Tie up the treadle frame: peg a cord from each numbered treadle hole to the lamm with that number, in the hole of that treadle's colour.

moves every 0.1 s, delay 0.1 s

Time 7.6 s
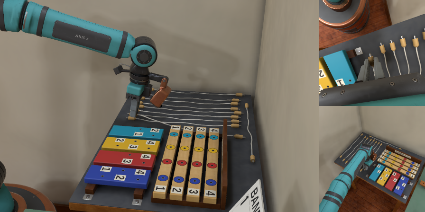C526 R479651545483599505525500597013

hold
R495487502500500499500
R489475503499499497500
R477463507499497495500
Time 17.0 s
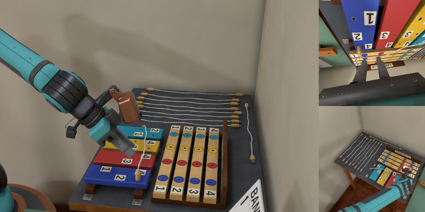C526 R483636464564577504493500600027

R500495532501521511500
R500497532502521511500
R500498532502520511500
R500498532503520510500
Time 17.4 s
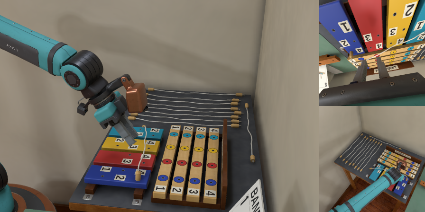C526 R484635477551585489522500598027

R500499533504520510500
R500499533504521510500
R500499533505521510500
R500499532506520509500
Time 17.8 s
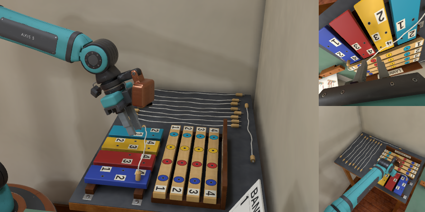C526 R484635487538591482543500590027

R500499532506520509500
R500499533507520509500
R500499533507520508500
R500499533508520508500
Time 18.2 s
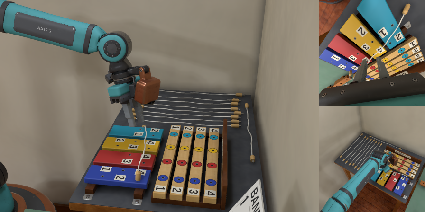C526 R485635501520596481567500574027

R500500533508520507500
R500500533509520507500
R500500533510520506500
R500501532510520506500
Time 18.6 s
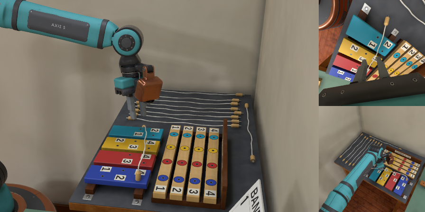C526 R485636512508599488583500555027

R500503532510520505500
R500505532510520504500
R500508531510520504500
R500510528510519503500
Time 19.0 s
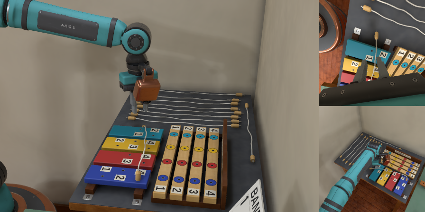C526 R486637522501600497593500536027

R500514522509516502500
R499516515508513501500
R499512507
hold
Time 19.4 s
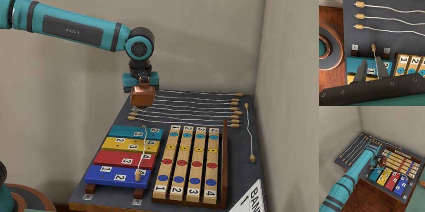C526 R486643531499600510599500514027

hold
R499499500500500500500
hold
R499500501
R500507503501501500500
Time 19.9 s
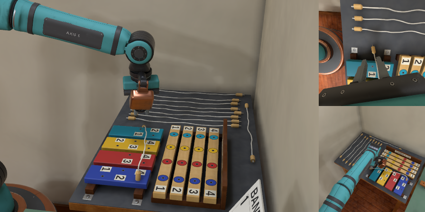C526 R486644531499599511599500512027

R501515506503502500500
R503524509504503500500
R503527510505503500500
R502526508
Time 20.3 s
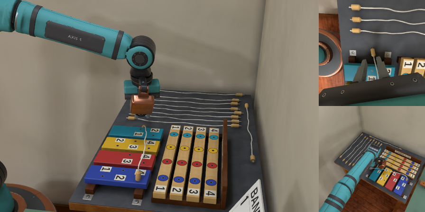C526 R487649533499599513599500510027

R501522506503501500500
R500517503
R499513501
R499507500
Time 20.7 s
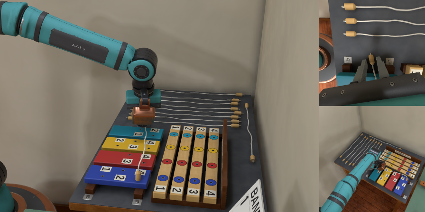C526 R488658535499598517600500509027

hold
hold
R499498501500500500473
hold
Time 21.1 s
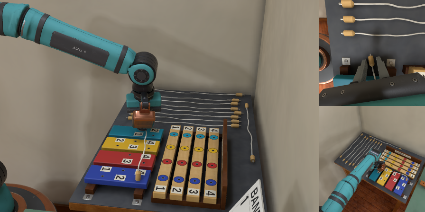C526 R488660535499598517600500509027

hold
hold
R499497500
R499490500
R499481500
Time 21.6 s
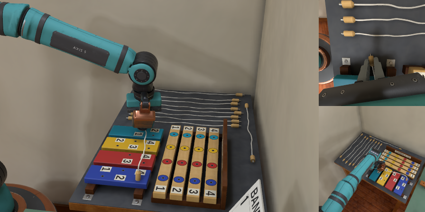C526 R488659535498598517600500509013

R498473500
R498472500
R499480500
R499489500
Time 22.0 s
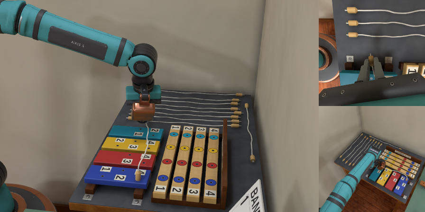C526 R488651535499598517600500508013

hold
hold
hold
R500487498498501500500
R503475494495501500500
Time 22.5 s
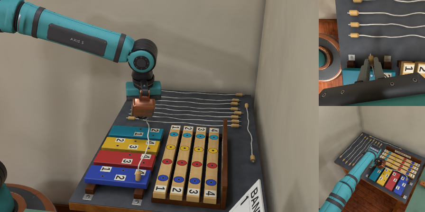C526 R488649535498598517600500509013

R509463483491501499500
R515460472487501499500
R522464459484501498500
R526472451482501499500
